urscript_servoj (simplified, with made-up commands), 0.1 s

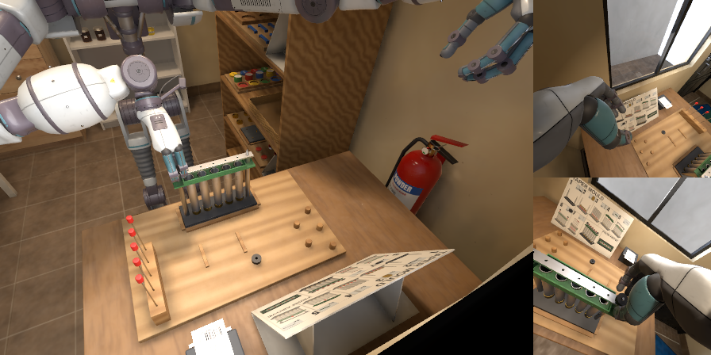R joints 75 34 -82 131 34 -100 89, 512 13 247, 1 0 -100, 100 0 1, 34, tips 20 31 153, 34 85 155, 9 85 154. L joints 101 37 -19 27 59 -106 -12, 809 542 596, -26 -47 -85, -96 21 18, 42, tips 22 -27 153, 30 -89 155, 6 -89 154. Torso joints 560. Base. Camera 1145 -17 807, -63 32 -71, 41 91 4
right: servoj([1.3176, 0.5899, -1.4300, 2.2921, 0.5924, -1.7388, 1.5480])
right: rq_move(182)
right: set_thumb([0.020, 0.031, 0.153])
right: set_index([0.034, 0.085, 0.155])
right: set_middle([0.009, 0.085, 0.154])
left: servoj([1.7586, 0.6384, -0.3267, 0.4768, 1.0380, -1.8453, -0.2019])
left: rq_move(164)
left: set_thumb([0.022, -0.027, 0.153])
left: set_index([0.030, -0.089, 0.155])
left: set_middle([0.006, -0.089, 0.154])
set_torso([0.560])
set_base([0.000, 0.000, 0.0000])

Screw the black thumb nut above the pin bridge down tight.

right: servoj([1.3235, 0.6200, -1.4327, 2.2993, 0.6027, -1.6580, 1.4629])
right: rq_move(184)
right: set_thumb([0.021, 0.031, 0.153])
right: set_middle([0.008, 0.085, 0.154])
left: servoj([1.7566, 0.6389, -0.3257, 0.4822, 1.0389, -1.8467, -0.1989])
left: set_thumb([0.022, -0.026, 0.153])
left: set_middle([0.006, -0.090, 0.155])
set_base([0.000, 0.000, -0.0001])
